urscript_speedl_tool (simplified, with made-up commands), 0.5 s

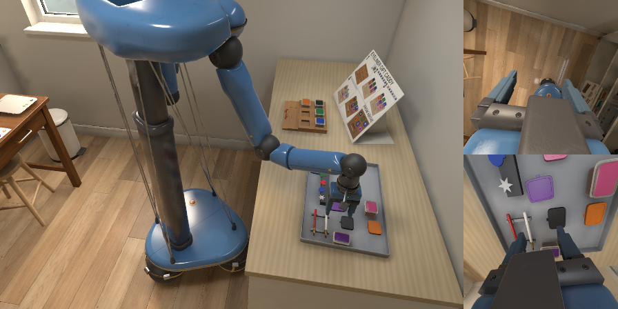R 358 929 730, 0 100 1, 98 0 -17, 64. L -365 878 1682, -5 96 28, 99 8 -9, 94. Base. Camera 1840, -1 67 74, 100 1 0

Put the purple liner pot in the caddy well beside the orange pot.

right: speedl(in_tool([-0.141, 0.023, 0.017, 0.00, 0.00, 0.14]), a=5)
right: rq_move(80)
left: speedl(in_tool([0.000, 0.000, 0.000, 0.00, 0.00, 0.00]), a=5)
left: rq_move(0)
set_base([0.000, 0.000, 0.000])
